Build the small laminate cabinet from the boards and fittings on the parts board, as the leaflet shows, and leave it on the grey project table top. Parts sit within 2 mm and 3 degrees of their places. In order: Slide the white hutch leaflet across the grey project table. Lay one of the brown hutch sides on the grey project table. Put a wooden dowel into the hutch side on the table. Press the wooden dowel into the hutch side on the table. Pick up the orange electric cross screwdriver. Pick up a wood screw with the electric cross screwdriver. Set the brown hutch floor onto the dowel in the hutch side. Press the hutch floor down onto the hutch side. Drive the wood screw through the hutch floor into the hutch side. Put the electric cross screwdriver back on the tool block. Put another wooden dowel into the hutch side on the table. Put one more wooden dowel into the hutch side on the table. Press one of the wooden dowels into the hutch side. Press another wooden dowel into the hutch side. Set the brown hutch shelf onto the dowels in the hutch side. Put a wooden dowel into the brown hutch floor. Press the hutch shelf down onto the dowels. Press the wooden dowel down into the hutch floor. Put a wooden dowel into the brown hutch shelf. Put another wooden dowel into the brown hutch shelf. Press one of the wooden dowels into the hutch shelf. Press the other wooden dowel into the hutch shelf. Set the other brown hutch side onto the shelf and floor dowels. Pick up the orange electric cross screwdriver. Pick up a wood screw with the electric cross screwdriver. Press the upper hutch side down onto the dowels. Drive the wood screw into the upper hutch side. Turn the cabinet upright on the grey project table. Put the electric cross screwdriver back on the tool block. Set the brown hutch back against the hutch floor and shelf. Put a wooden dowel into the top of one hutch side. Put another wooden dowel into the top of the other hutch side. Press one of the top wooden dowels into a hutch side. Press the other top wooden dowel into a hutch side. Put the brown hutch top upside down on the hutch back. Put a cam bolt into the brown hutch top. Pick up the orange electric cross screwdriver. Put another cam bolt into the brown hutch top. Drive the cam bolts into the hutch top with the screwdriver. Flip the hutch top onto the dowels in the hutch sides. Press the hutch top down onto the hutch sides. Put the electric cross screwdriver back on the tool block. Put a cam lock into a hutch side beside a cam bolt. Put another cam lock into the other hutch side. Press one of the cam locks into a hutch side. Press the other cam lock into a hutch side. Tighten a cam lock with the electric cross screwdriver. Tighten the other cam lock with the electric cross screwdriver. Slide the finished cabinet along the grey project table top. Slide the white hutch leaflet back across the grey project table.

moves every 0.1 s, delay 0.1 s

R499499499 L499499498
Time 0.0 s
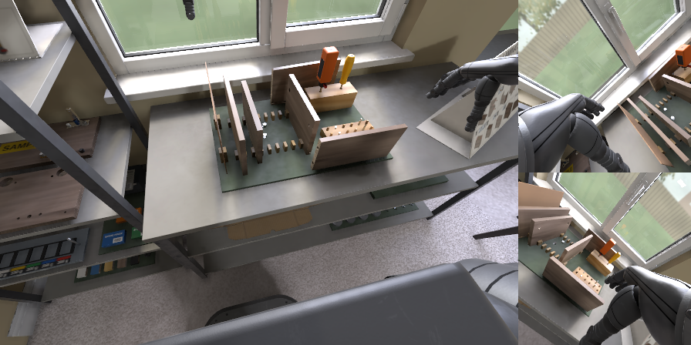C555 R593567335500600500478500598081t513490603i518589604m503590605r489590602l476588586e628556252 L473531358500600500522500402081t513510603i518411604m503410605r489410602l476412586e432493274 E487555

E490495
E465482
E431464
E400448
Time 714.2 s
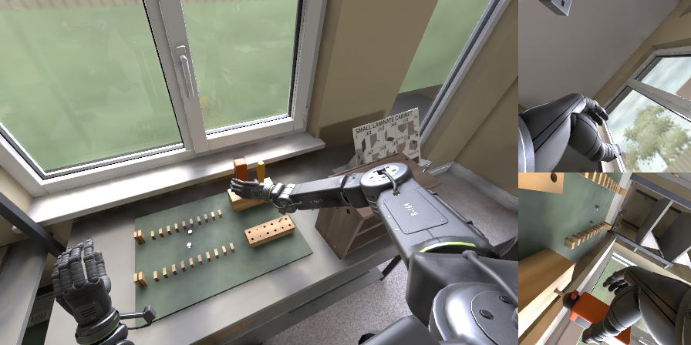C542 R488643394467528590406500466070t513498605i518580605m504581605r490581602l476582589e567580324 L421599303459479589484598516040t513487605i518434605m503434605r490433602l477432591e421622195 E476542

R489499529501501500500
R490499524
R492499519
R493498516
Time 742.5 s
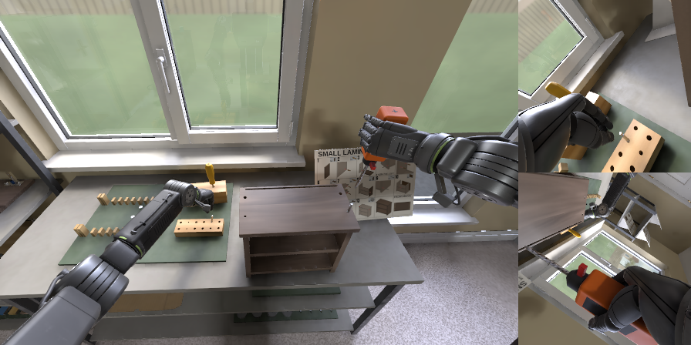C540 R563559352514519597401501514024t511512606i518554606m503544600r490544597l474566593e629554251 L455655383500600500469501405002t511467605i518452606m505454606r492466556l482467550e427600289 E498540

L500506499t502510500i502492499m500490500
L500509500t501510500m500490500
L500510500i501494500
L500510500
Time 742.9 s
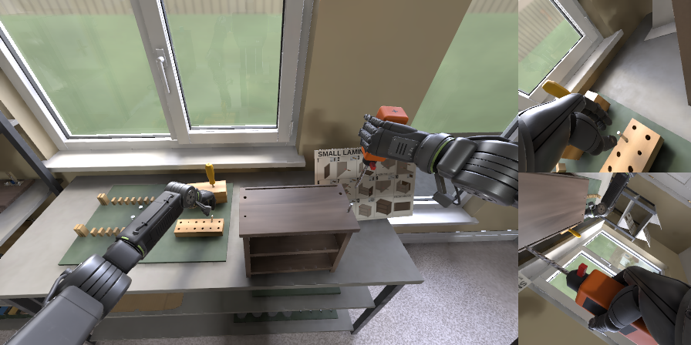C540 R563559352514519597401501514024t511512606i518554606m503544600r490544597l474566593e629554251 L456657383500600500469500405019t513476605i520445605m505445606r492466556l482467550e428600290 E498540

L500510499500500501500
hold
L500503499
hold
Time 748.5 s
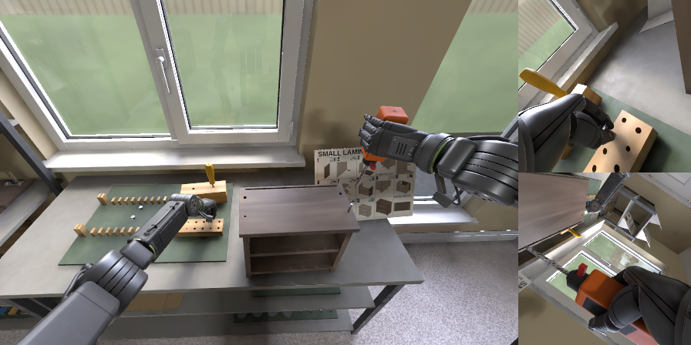C540 R563559352514519597401501514024t511512606i518554606m503544600r490544597l474566593e629554251 L456668383500600500468500405000t512467605i520454605m505454605r492466551l482467547e435600291 E498540

L499484498
L499480498
L499476499
L499475498e487495500
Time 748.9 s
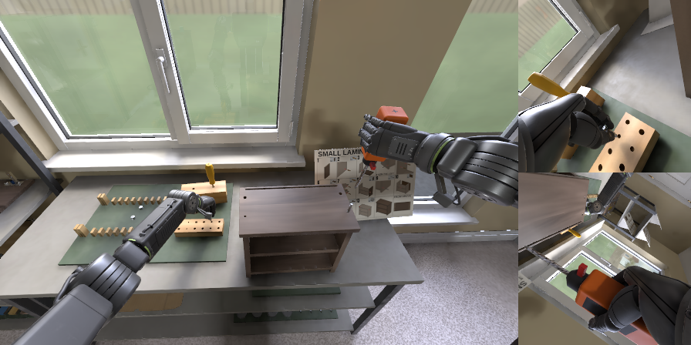C540 R563559352514519597401501514024t511512606i518554606m503544600r490544597l474566593e629554251 L455664383500600500468500405000t512467605i520454605m505454605r492466551l482467547e432601290 E498540

L499479498
L499484498
L499490498
hold
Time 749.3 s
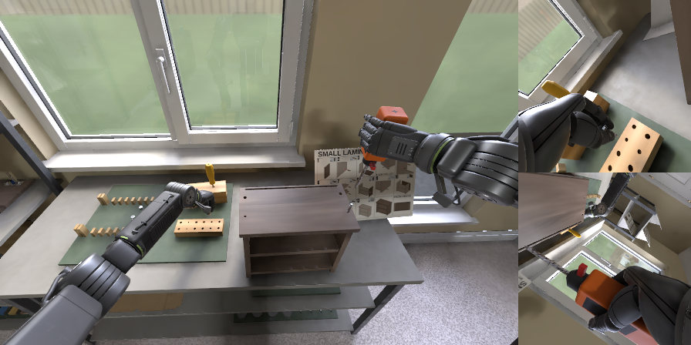C540 R563559352514519597401501514024t511512606i518554606m503544600r490544597l474566593e629554251 L455657382500600500468500405000t512467605i520454605m505454605r492466551l482467547e427600290 E498540

hold
hold
hold
L506479492500500502500
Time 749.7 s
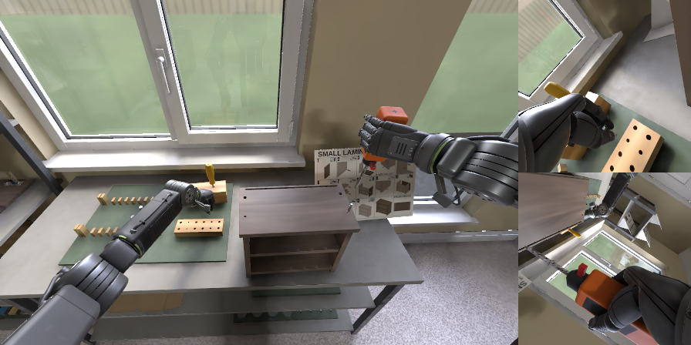C540 R563559352514519597401501514024t511512606i518554606m503544600r490544597l474566593e629554251 L455655382500600500468500405000t512467605i520454605m505454605r492466551l482467547e427600290 E498540

L513459486501499503500
L518443481502499505500
L519439479502499505500
L520438478501499506500
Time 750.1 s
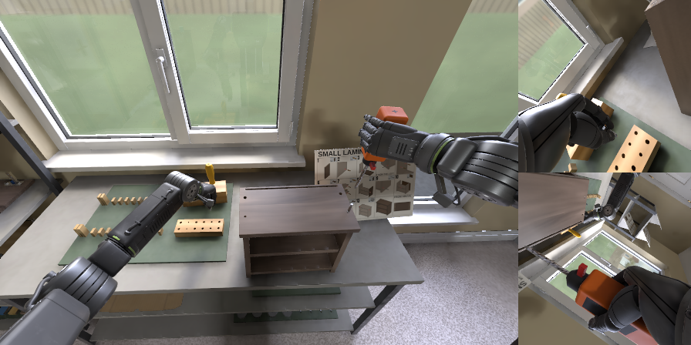C540 R563559352514519597401501514024t511512606i518554606m503544600r490544597l474566593e629554251 L460643379496600501469500405000t512467605i520454605m505454605r492466551l482467547e423600288 E498540

L520438479501499506500e492485507
L520437479501499506500e490474513
L520437479501499505500e487463517
L520437478501499505500e486453520
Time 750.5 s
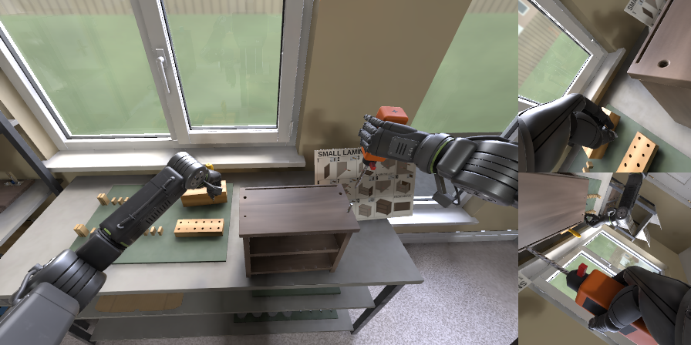C540 R563559352514519597401501514024t511512606i518554606m503544600r490544597l474566593e629554251 L466623372489599503470500405000t512467605i520454605m505454605r492466551l482467547e419595289 E498540

L520438478501500505500e487442522
L520441478501500505500e487430521
L520446477501501504500e491427518
L520456475501502502500e493438511
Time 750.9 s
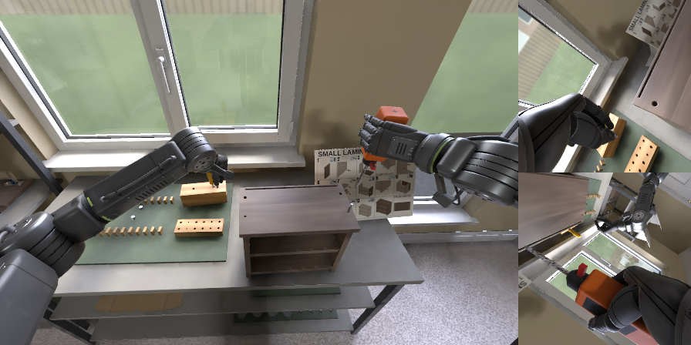C540 R563559352514519597401501514024t511512606i518554606m503544600r490544597l474566593e629554251 L473603366484598506470501404000t512467605i520454605m505454605r492466551l482467547e414578296 E498540

L520468473501505499500e494451505
L521483472502508496500e493466500
L522497470503511493500e490478496
L524511468503514490500e488495493
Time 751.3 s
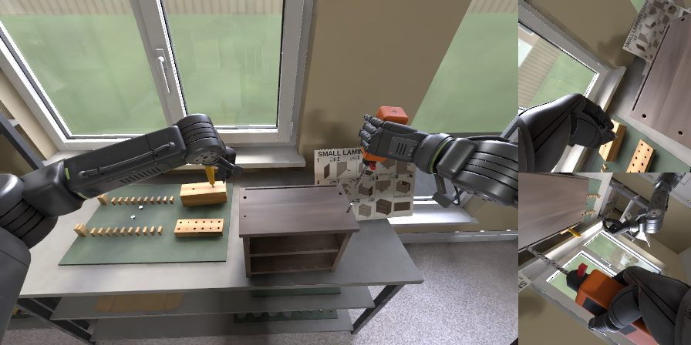C540 R563559352514519597401501514024t511512606i518554606m503544600r490544597l474566593e629554251 L480593357485598509465504406000t512467605i520454605m505454605r492466551l482467547e411560298 E498540

L524522467503515488500e485511490
L523527468503515487500e486523489
L520527472503514488500e489529489
L515522479503511491500
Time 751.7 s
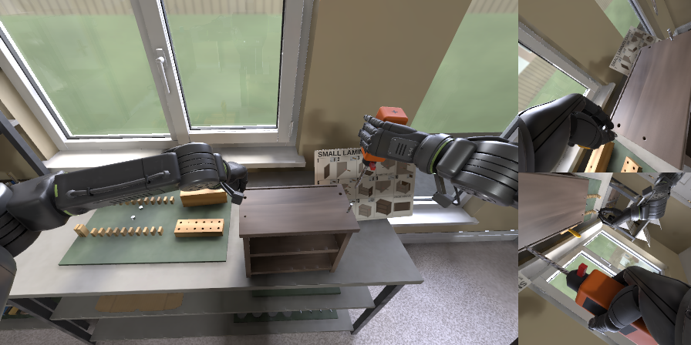C540 R563559352514519597401501514024t511512606i518554606m503544600r490544597l474566593e629554251 L489600348499599515451513414000t512467605i520454605m505454605r492466551l482467547e406561295 E498540

L509517487502507494500
L505512493
L501509497
L500506498
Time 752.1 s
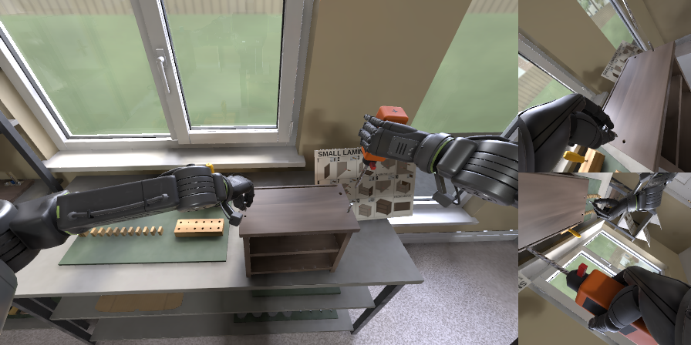C540 R563559352514519597401501514024t511512606i518554606m503544600r490544597l474566593e629554251 L493606344507598517445518418000t512467605i520454605m505454605r492466551l482467547e405568293 E498540

L499503499
hold
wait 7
L498501498
L498503498
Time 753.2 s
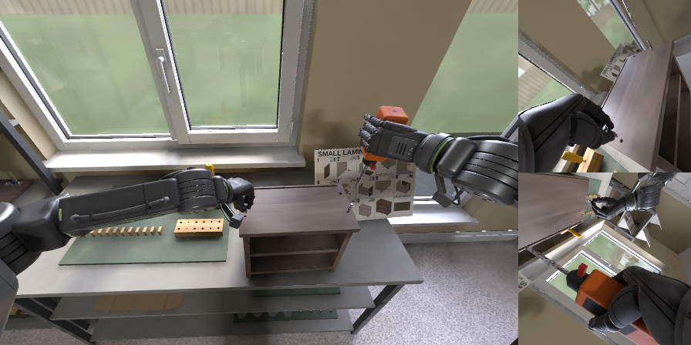C540 R563559352514519597401501514024t511512606i518554606m503544600r490544597l474566593e629554251 L493607344507598517445518418000t512467605i520454605m505454605r492466551l482467547e405569293 E498540

L498505498
L498506498
L497506498
L497506498
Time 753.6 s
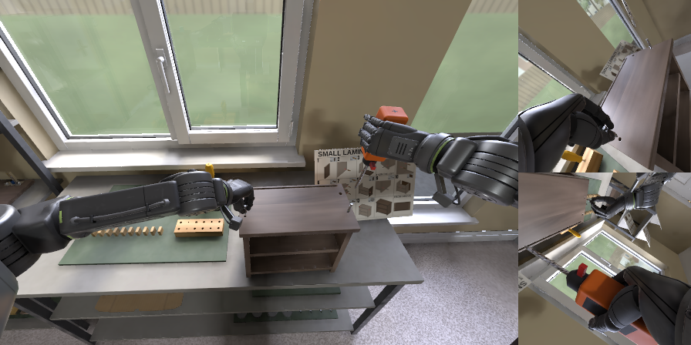C540 R563559352514519597401501514024t511512606i518554606m503544600r490544597l474566593e629554251 L492609343507598517445518418000t512467605i520454605m505454605r492466551l482467547e404570292 E498540

L498504499
hold
L499501500
L499501500
